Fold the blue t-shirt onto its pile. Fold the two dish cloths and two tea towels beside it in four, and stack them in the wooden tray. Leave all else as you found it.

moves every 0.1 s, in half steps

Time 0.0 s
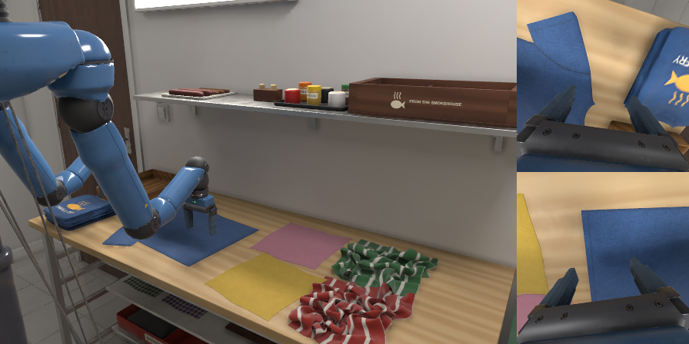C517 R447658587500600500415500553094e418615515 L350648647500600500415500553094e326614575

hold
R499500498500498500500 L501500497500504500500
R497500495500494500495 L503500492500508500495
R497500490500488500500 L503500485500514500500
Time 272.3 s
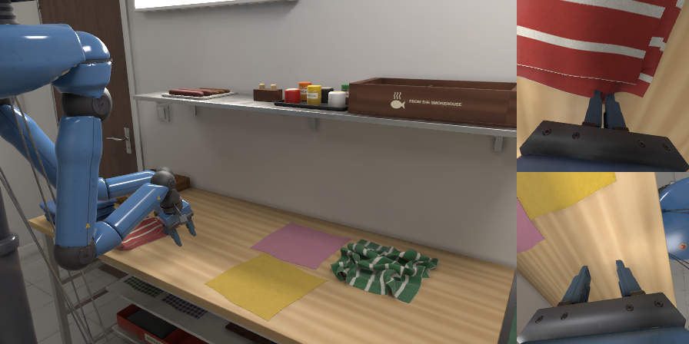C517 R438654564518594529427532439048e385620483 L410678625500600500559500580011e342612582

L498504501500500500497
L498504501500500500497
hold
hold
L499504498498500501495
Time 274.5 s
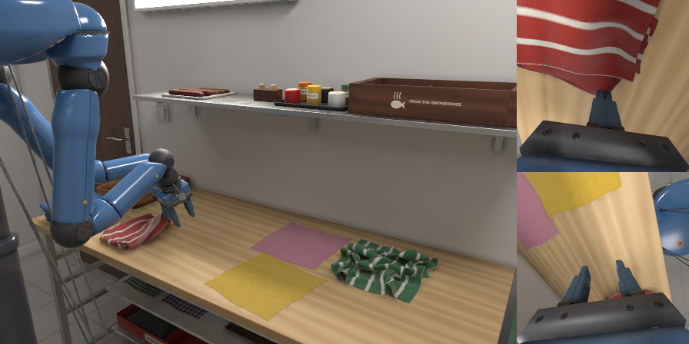C517 R438636565518594529427532439048e386604483 L410660625500600499559501580003e342596582

R499460498e500460500 L500460500e500460500
R499466498e499460498 L500466500e500460500
R500482500e498466496 L500480500e500468500
L500494500
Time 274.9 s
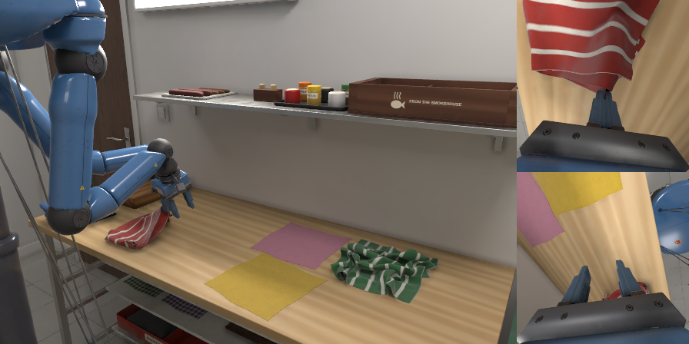C517 R438629564518594529427532439048e385595483 L410653625500600499559501580003e343587583

R500500500
hold
hold
hold
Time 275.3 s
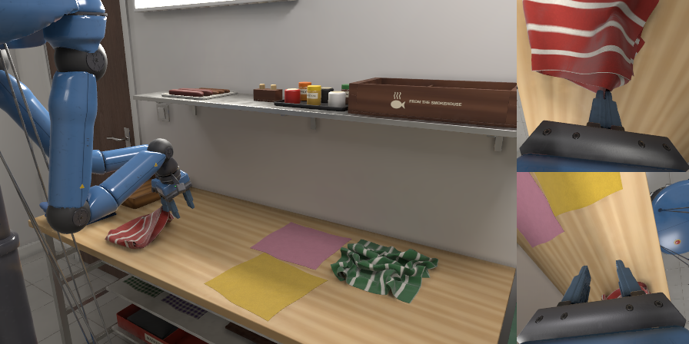C517 R438629564518594529427532439048e385595483 L410653625500600499559501580003e343587583

hold
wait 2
L502490499503496496500
L503480496506492495500
L503468494508486494500
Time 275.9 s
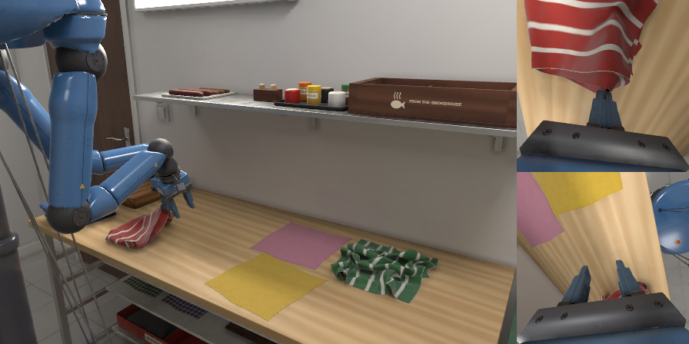C517 R438629565518594529427532439048e385595483 L410651625502600502557498582003e341588581

L504458495509482491500
L504450495510476488500
L506442495513472486500
L505438493515472485500
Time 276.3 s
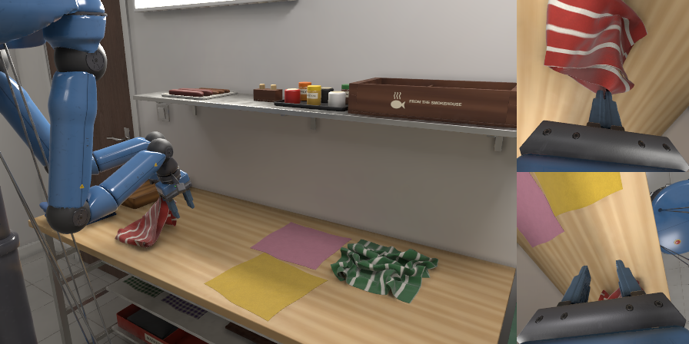C517 R438629564518594529427532439048e385595483 L411640624510599511541486590003e337591577

L504438495515472485500
L504438498515470485500
L503440501514470484500
L501440502513472482500
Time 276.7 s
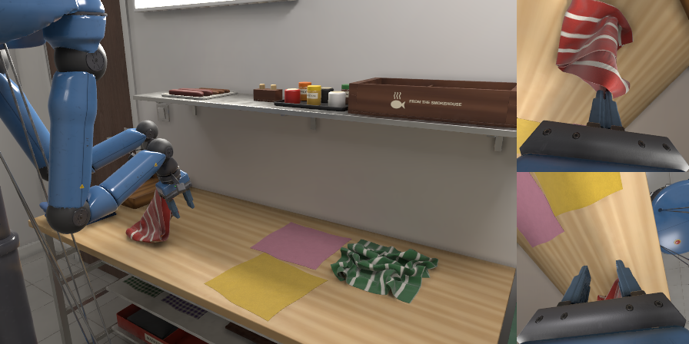C517 R438629564518594529427532439048e385595483 L412626623517595525517472594003e333593573

L501440502512474480500
L500442504511476478500
L500442504509478475500
L498442505511478474500
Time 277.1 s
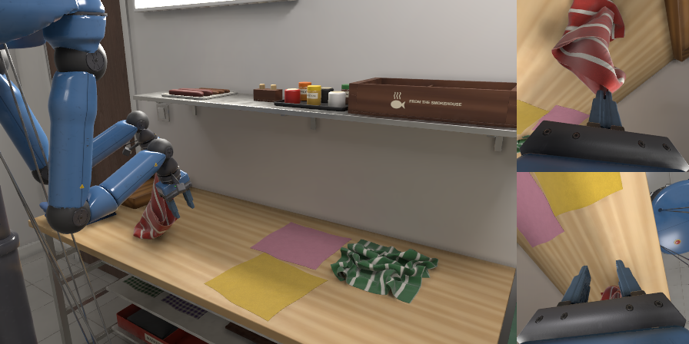C517 R438629564518594529427532439048e385595483 L412613624528589537494463593003e330594571

L497444506511478474500
L497442508511478474500
L495442507509476475500
L493442508509476475500
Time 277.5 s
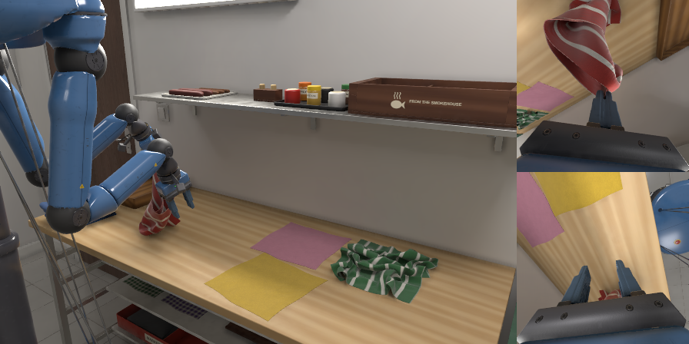C517 R438629564518594529427532439048e385595483 L411600625537579550470460586003e327595569

L494442510511478474500
L494440510512478476500
L491438509511476474500
L493438508509478473500
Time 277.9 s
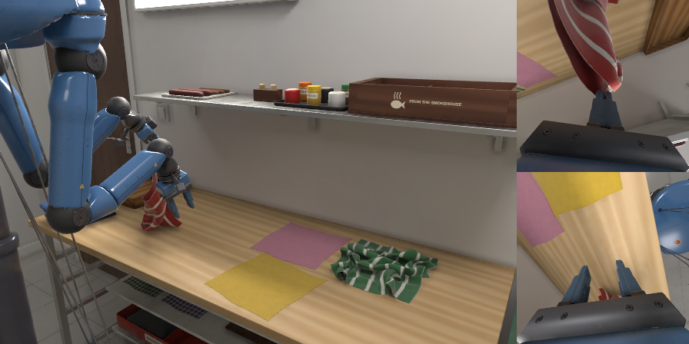C517 R438629564518594529427532439048e385595483 L409587627541566563447461576003e325596567

L494436510508482471500
L495434512507484469500
L493432513506486468500
L492430515508488467500
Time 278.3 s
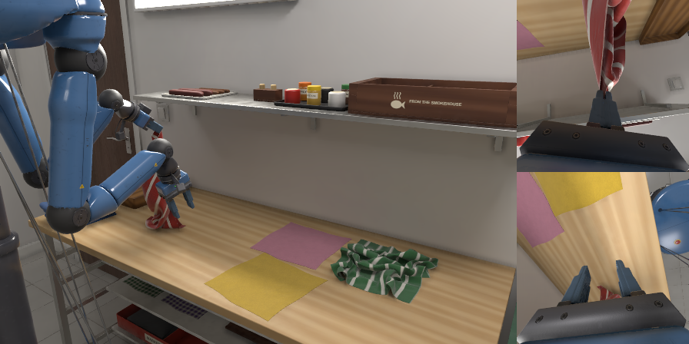C517 R438629564518594529427532439048e385595483 L408572630547553571431473567003e326596567

L493430517508488467500
L493428517505486466500
L491428518506486468500
L493436517506488472500
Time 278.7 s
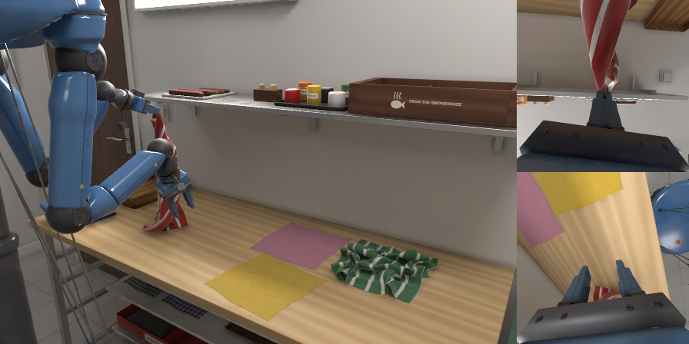C517 R438629564518594529427532439048e385595483 L406556634551537578419489558003e328595568

L496448513503492476500
L494462510502494483500
L495472507502494487500
L497484504
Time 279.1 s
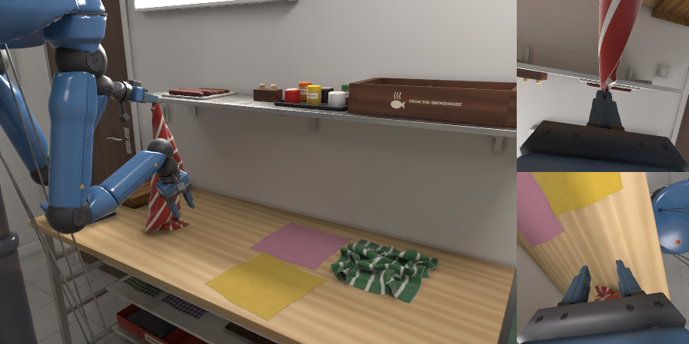C517 R438629564518594529427532439048e385595483 L405547636551528581415500553003e330594570

hold
L500500500502500499500
hold
L500500500
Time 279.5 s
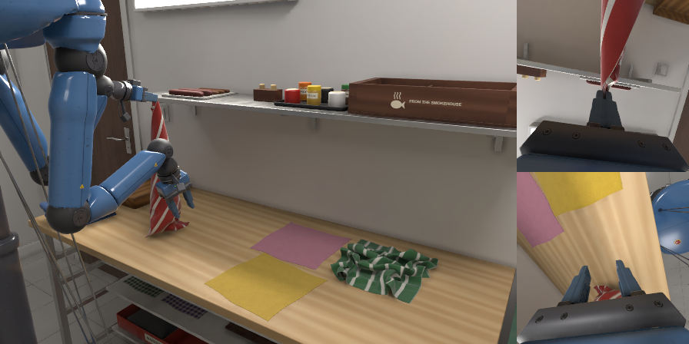C517 R438629564518594529427532439048e385595483 L405547636551527582415500553003e330594569

hold
hold
hold
hold
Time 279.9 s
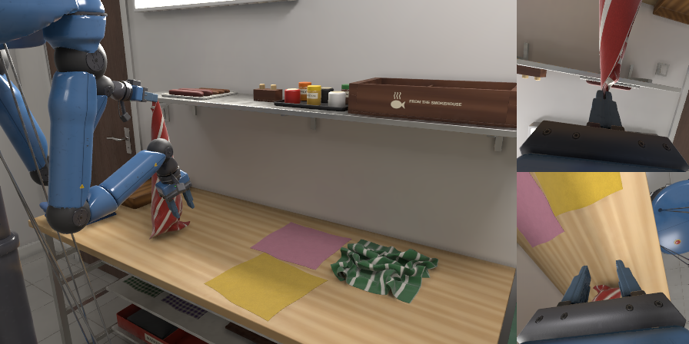C517 R438629564518594529427532439048e385595483 L405547636551527582415500553003e330594569

hold
hold
hold
hold
